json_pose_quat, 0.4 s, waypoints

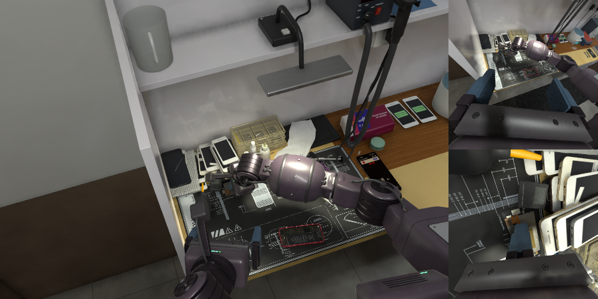R 890 110 20, 37 19 -91, 93 -3 37, 0. L 505 229 442, 76 -42 -50, -44 -89 8, 94. Camera 171 294 1080, 63 -14 -76, -30 -95 -7
{"right": {"position": [0.890, 0.110, 0.020], "rotation": [0.065, 0.690, 0.692, 0.202], "gripper": 0.000}, "left": {"position": [0.505, 0.229, 0.442], "rotation": [0.146, 0.848, -0.179, 0.477], "gripper": 0.094}}

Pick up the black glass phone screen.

{"right": {"position": [0.849, 0.089, 0.018], "rotation": [0.063, 0.694, 0.689, 0.200]}, "left": {"position": [0.505, 0.229, 0.441]}}
